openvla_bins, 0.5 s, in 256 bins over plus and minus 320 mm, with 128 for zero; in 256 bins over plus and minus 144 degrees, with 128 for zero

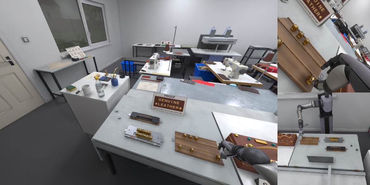R 467 342 554, -1 83 56, 31 -53 79, 20, tips 13 17 105, 13 62 105, 5 37 62, -8 33 55. Base. Camera 672, 0 -83 -56

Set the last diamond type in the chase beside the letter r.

130 130 129 128 128 128 62 128 128 128 128 128 128 128 128 128 128 128 128 128 128 128
